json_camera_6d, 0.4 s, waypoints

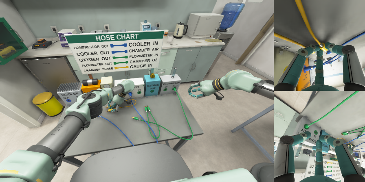R 355 7 641, -37 24 90, -87 25 -42, 18, tips 0 -34 146, 8 4 147, -7 4 147. L -195 129 741, -57 70 44, 45 71 -54, 7, tips 0 24 145, 5 -2 147, -5 -2 147. Base. Camera 1484, 0 -71 -71
{"right": {"position": [0.355, 0.007, 0.641], "rotation": [0.330, 0.936, -0.120, -0.869, 0.252, -0.425], "gripper": 0.018, "thumb": [0.000, -0.034, 0.146], "index": [0.008, 0.004, 0.147], "middle": [-0.007, 0.004, 0.147]}, "left": {"position": [-0.195, 0.129, 0.741], "rotation": [0.687, 0.107, 0.719, 0.453, 0.711, -0.538], "gripper": 0.007, "thumb": [0.000, 0.024, 0.145], "index": [0.005, -0.002, 0.147], "middle": [-0.005, -0.002, 0.147]}, "base": [0.000, 0.000, 0.000]}

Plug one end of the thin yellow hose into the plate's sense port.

{"right": {"position": [0.356, 0.007, 0.641], "rotation": [0.331, 0.936, -0.120, -0.870, 0.253, -0.424], "gripper": 0.018, "thumb": [0.000, -0.035, 0.147], "index": [0.007, 0.004, 0.146], "middle": [-0.007, 0.004, 0.146]}, "left": {"position": [-0.205, 0.125, 0.720], "rotation": [0.722, 0.142, 0.677, 0.386, 0.730, -0.565], "gripper": 0.036, "thumb": [0.000, -0.004, 0.129], "index": [-0.032, 0.019, 0.108], "middle": [0.033, 0.018, 0.108]}, "base": [0.000, 0.000, 0.000]}
